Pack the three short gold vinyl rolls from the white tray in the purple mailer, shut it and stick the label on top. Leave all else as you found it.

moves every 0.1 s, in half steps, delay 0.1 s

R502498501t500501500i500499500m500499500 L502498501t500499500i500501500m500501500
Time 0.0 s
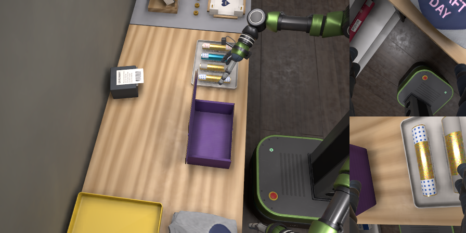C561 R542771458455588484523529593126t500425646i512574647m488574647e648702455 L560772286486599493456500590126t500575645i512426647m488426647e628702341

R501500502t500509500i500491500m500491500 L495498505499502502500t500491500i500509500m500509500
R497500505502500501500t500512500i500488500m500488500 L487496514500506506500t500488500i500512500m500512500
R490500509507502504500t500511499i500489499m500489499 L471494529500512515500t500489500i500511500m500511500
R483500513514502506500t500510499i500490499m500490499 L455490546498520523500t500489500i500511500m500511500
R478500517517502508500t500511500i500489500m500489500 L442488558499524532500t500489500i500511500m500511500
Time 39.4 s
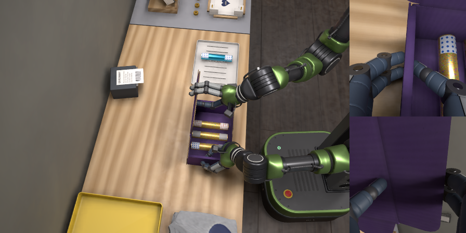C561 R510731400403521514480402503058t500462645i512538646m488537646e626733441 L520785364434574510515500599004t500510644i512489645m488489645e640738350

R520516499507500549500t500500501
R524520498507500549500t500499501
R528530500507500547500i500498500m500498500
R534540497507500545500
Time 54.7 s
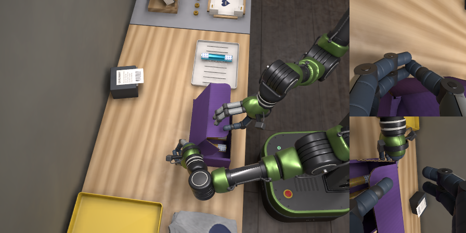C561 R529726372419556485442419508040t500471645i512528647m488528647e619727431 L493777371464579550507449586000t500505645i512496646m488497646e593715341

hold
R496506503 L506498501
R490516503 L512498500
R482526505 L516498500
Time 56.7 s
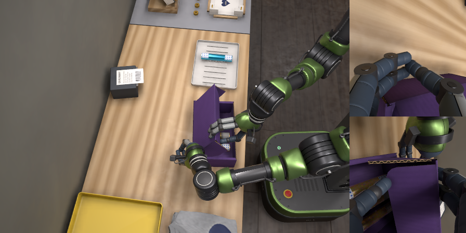C561 R529752372422561485438422508048t500470646i512536647m488535647e623730436 L496777371464579550508449586000t500505645i512496646m488497646e597718342

R538560498t500516495i500481496m500479495
R530564499t500512496i500481496m500478495
R520552499t500509498i500489499m500486498
R514542500t500503500i500497500m500494500
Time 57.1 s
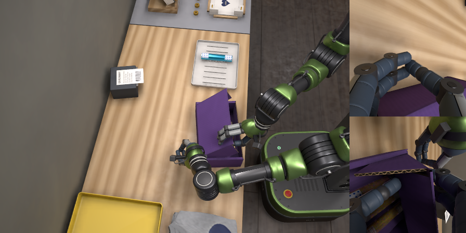C561 R535761371422561485437422508022t500483642i512522644m488524645e628733438 L496777370464579550507449586000t500505645i512496646m488497646e597718342

R512534500t500498502i500501502m500497501
R508524501t500496502i500502501m500498500
Rt500495502i500502501m500498500
Rt500496501i500502500m500498500
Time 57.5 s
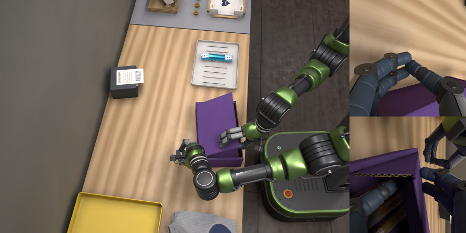C561 R537766371422561485437422508027t500481643i512524646m488526646e630733440 L496777370464579550508449586000t500505645i512496646m488497646e597718342

Rt500497501m500498500
Rt500498501i500501500
Rt500498501i500501500
Rm500497500
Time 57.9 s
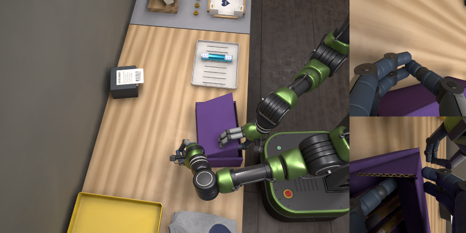C561 R537767371422561485437422508033t500477645i512526646m488528646e631734440 L496777370464579550507449586000t500505645i512496646m488497646e597718342

Rt500499500
Rm500497500
hold
hold
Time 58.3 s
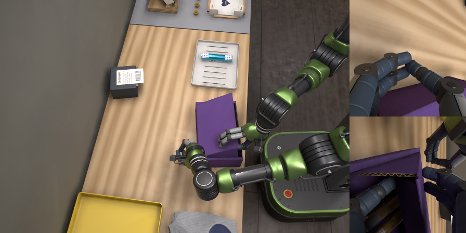C561 R537767371422561485437423508035t500475645i512527646m488528647e631734440 L496777370464579550508449586000t500505645i512496646m488497646e597718342

R502500502499496496500
R505500503497490492500
R507500507496480484500
R509500509493474479500
R514500510490474471500m500496499
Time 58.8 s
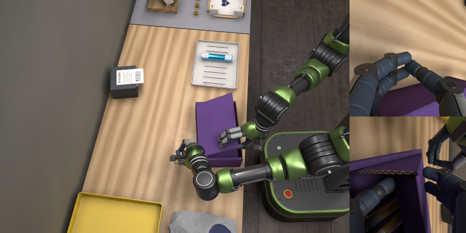C561 R537767371426564481434425506037t500474645i512528646m488529647e630734441 L496777370464579550508449586000t500505645i512496646m488497646e597718342

R515500508485478468500t500501500i500499500m500497500
R517500506482484464500t500501500i500499500m500498500
R517502504479490465500t500499500i500501500m500499500
R515500504479494465500t500498500i500502500m500500499
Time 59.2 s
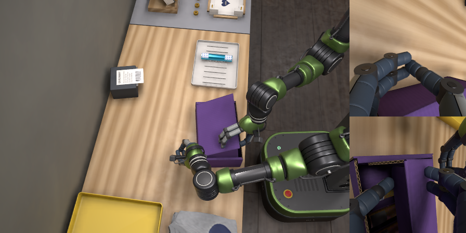C561 R540767372441573467422438501041t500473646i512530647m488533647e627733442 L496777370464579550507449586000t500505645i512496646m488497646e597718342

R514498502479498469500t500500499i500500499m500497500
R512498500481498470500t500499500i500500499m500497500
R512498500482500474500t500494500i500505500m500499500
R510500500485500478500t500490500i500508500m500500499
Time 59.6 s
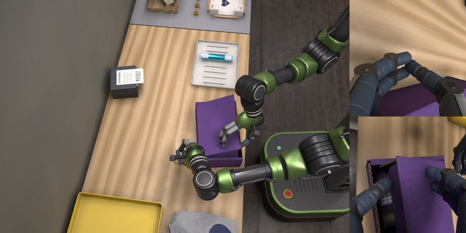C561 R542767372456578457412453506049t500470645i512532646m488540648e623732443 L496777370464579550508449586000t500505645i512496646m488497646e597718342

R510500500487500484500t500491499i500506500m500498499
R510502500492498489500t500490499i500504500m500498499
R510502500495498493500t500490499i500505500m500499499
R510502500t500495500i500504500
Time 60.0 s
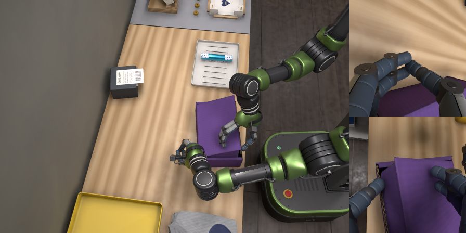C561 R544767372464579451408463509066t500458645i512539647m488545647e622732444 L496777370464579550507449586000t500505645i512496646m488497646e597718342

R512504500497500496500i500505500m500499500
R510504500497500496500
R510502500t500499501i500504500m500498501
hold
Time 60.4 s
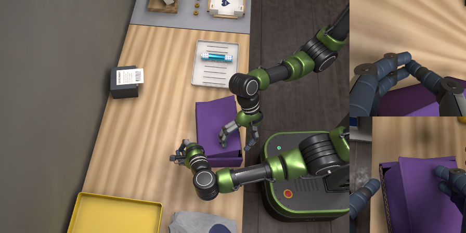C561 R545768372465579449407465509077t500453645i512544647m488550646e622732444 L496777370464579550507449586000t500505645i512496646m488497646e597719342

R506502501m500495501
Rm500494501
Rm500493501
Rm500492501
Rm500491501
hold
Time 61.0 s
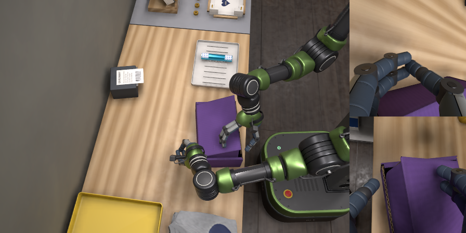C561 R545768372465579449407465509080t500452646i512546647m488552646e622732444 L496777370464579550507449586000t500505645i512496646m488497646e597718342

Rm500490501
R506506499506500501500m500491500
R508512499513502504500t500499500i500502500
R510524497524506509500
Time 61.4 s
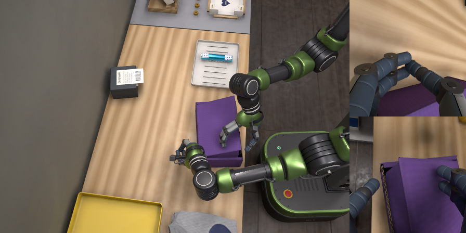C561 R545768372465579449407465509079t500452646i512546647m488550647e622732444 L496777370464579550507449586000t500505645i512496646m488497646e597718342

R512532496532510511500i500501500
R511536494534512511500
R508534497532514511500m500494501
R506534497530512510500m500495501
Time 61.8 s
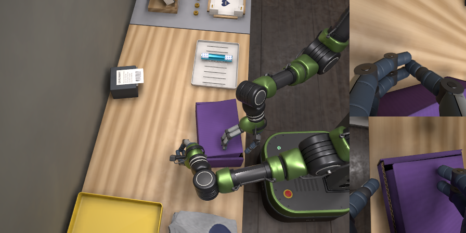C561 R546773371458584464410458507079t500451646i512548647m488548646e624732441 L496777370464579550507449586000t500505645i512496646m488497646e597719342

R504532497528512510500
R504530499523510507500
R504526499519508505500
R502518502512506502500m500495500
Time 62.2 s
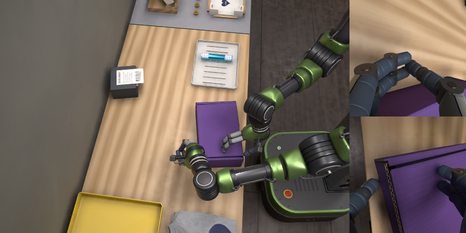C561 R547778371451585482413451506080t500451646i512548647m488549647e625731438 L496777370464579550508449586000t500505645i512496646m488497646e597718342

hold
hold
hold
R505492505496498503500t500501500 L502492498
